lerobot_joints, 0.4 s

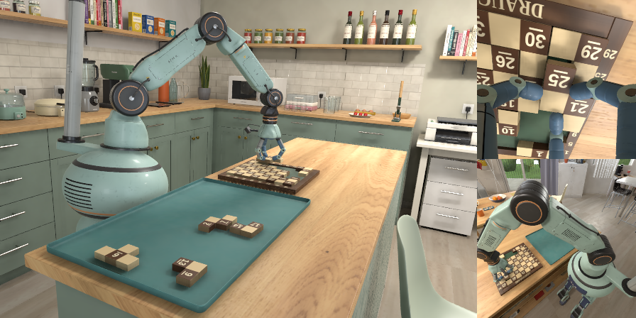R joints 40 38 95 6 41 -25, 398 -345 897, 0 -1 -100, 95 -32 0, 36, tips 0 -26 133, 23 13 133, -23 13 133. Torso joints 291. Base. Camera -940 -890 1245, 87 44 -24, 46 -89 5
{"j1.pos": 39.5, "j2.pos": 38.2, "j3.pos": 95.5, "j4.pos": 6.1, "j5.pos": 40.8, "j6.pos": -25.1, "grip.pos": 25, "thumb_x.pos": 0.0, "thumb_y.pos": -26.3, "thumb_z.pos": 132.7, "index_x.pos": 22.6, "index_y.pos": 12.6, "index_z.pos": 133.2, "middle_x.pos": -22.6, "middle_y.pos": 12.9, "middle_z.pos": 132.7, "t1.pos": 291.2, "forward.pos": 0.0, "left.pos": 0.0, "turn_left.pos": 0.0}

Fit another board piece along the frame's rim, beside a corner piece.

{"j1.pos": 39.7, "j2.pos": 39.1, "j3.pos": 95.0, "j4.pos": 6.3, "j5.pos": 40.8, "j6.pos": -25.9, "grip.pos": 15, "thumb_x.pos": 0.0, "thumb_y.pos": -23.0, "thumb_z.pos": 130.8, "index_x.pos": 16.3, "index_y.pos": 9.7, "index_z.pos": 130.0, "middle_x.pos": -16.7, "middle_y.pos": 10.8, "middle_z.pos": 129.7, "t1.pos": 291.2, "forward.pos": -0.1, "left.pos": 0.0, "turn_left.pos": 0.0}
